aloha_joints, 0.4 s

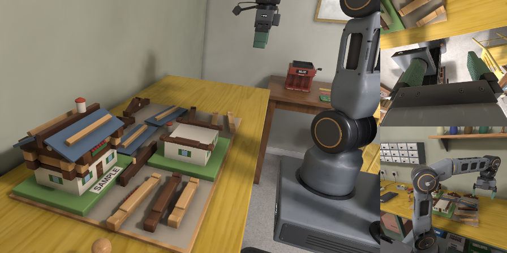R joints 46 0 91 0 90 -46, 318 -268 1162, 0 0 -100, 0 -100 0, 94. Torso joints 438. Base. Camera 254 710 1289, 26 -86 -44, -95 -32 6
[0.806, -0.004, 1.581, 0.000, 1.565, -0.806, 1.00, 0.438, 0.000, 0.000, 0.000]

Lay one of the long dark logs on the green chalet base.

[0.755, 0.019, 1.591, 0.000, 1.532, -0.694, 0.57, 0.438, 0.000, 0.000, 0.000]
